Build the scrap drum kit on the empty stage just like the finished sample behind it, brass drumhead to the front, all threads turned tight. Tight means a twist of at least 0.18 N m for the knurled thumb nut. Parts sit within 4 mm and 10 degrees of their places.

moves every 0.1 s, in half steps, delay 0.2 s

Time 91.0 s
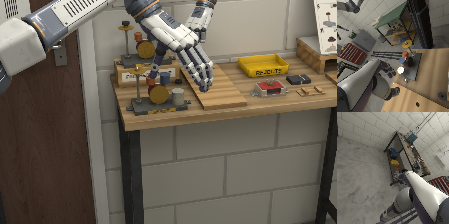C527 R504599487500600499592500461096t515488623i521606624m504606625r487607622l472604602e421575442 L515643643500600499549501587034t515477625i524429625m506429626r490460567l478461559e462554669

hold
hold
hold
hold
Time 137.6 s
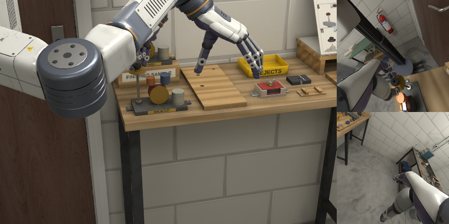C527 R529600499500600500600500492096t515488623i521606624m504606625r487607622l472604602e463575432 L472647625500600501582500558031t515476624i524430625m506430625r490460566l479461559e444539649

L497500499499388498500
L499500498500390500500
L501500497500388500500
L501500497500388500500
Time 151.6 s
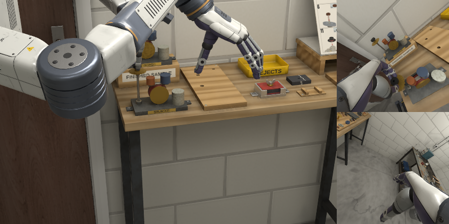C527 R529600499500600500600500492096t515488623i521606624m504606625r487607622l472604602e463575432 L472647625500600500512500401018t516469624i524436625m506436625r490460561l479461556e425581662

L497500499500618500500t500488497i499506499r500499498l500499498
L500500500499618498500r500499498l500499498
L500498500499618498500t500489497i499505499m500506498
L500500500499616498500t500490497m500505498r500499499e420420497
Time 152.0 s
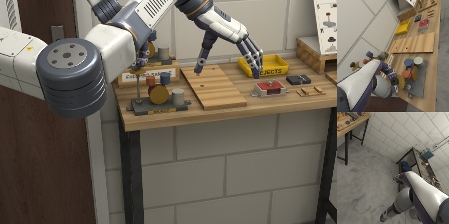C527 R529600499500600500600500492096t515488623i521606624m504606625r487607622l472604602e463575432 L472647625499600500439500421018t516469624i524436625m506436625r490460559l479460553e410569667

L498500501499612498500t499491498i499503499m501504499l500499499
L498500501497604499500t499493498i499502499m501503499r499499499
L501500502497584499500r499499499
L503498501499556498500t499494498r499498499
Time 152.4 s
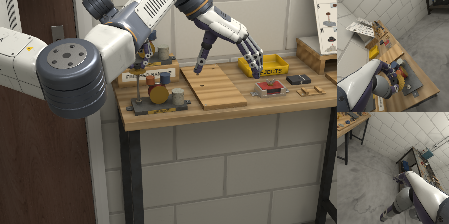C527 R529600499500600500600500492096t515488623i521606624m504606625r487607622l472604602e463575432 L472647625499600501402500478019t515470624i524436625m506436625r490459557l478459552e395553667

L503500501499536498500t499493498
L501500502498530501500t500491498i500504499m500505498
L501498502498528501500t500489497
L501498502500528500500m499506498
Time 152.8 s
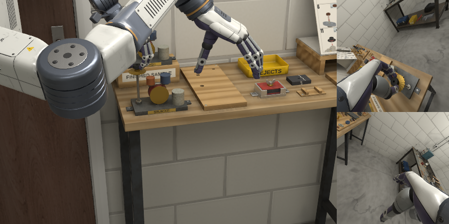C527 R529600499500600500600500492096t515488623i521606624m504606625r487607622l472604602e463575432 L471647625500600501405500532020t515471624i523436625m507436625r490457556l478458551e396545665

L503498501499528498500
L503498501499530498500
L502498499500542500500
L501500497500554500500e600450451
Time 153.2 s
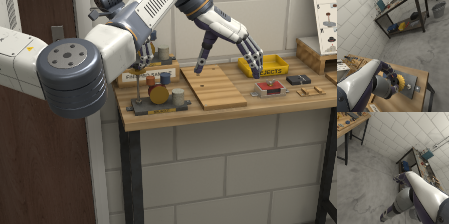C527 R529600499500600500600500492096t515488623i521606624m504606625r487607622l472604602e463575432 L472647625500600500413500550019t515470624i524436625m506436625r490457556l478458551e406535662

L499500496500562500500t499491498
L499500498498568501500
L498500501501588502500
L497500499501604502500
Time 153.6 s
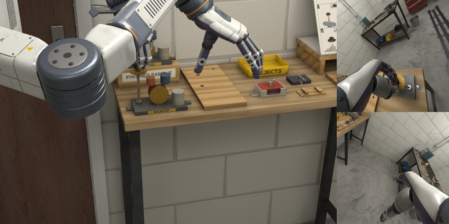C527 R529600499500600500600500492096t515488623i521606624m504606625r487607622l472604602e463575432 L472647625501600500434500576019t515470624i524436625m506436625r490457556l478458551e424526653

L499500498498614501500t499492498i499503499m501504498
L499500498498616501500t499493498e560524471
L500500500498616501500e540530487
L498500501500616500500e530530494
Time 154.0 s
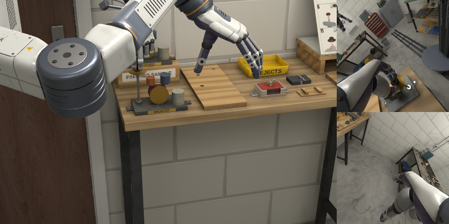C527 R529600499500600500600500492096t515488623i521606624m504606625r487607622l472604602e463575432 L472647625501600500496500600019t515470624i524436625m506436625r490457556l478458551e442525643

L498498501500614500500t500491498e529526492
L500498500500616500500t500490497i500504499m499505498e526524492
L500500500500616500500e523522491
L502500499502602499500t498490497e518514490
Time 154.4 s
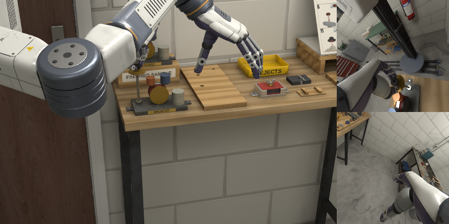C527 R529600499500600500600500492096t515488623i521606624m504606625r487607622l472604602e463575432 L471647625500600499569500573020t515471624i523436625m507436625r490457556l478458551e449531641

L500500500502562499500i499505499m500505499
Lt496490497
L498500501500504500500i499506499
Lm501504499
